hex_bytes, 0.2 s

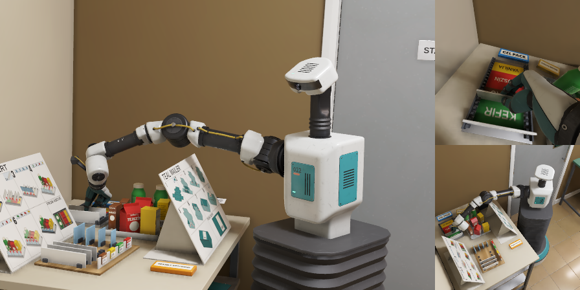R -448 565 2124, -41 91 12, 35 3 94, 0, tips 16 40 124, 25 53 126, 6 55 125, -11 43 56, -22 42 51. Base. Camera 1470, 1 14 99, 100 -5 0

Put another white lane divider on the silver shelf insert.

800800800800800800FC37E075782E81485881B7FD85D81B800800800800800800800800800
